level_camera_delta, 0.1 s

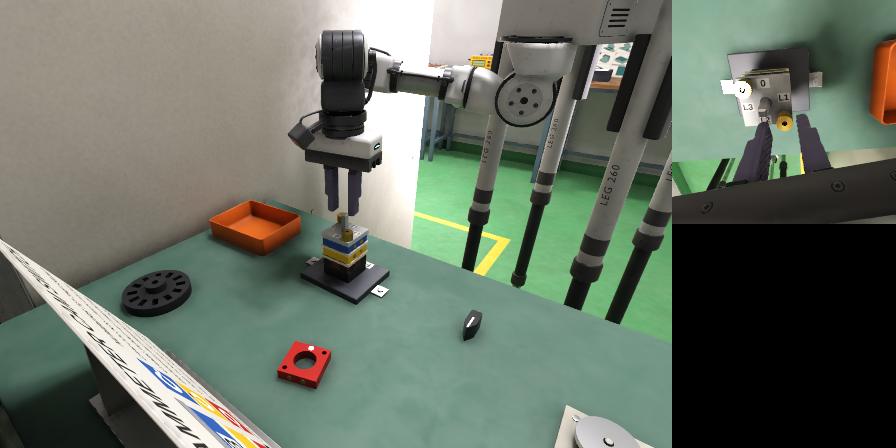R 9 265 561, 0 100 1, -87 0 50, 27. Base. Camera 390, -1 47 88, 100 1 0

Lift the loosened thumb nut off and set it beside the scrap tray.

R500487501500547500500 B500500500
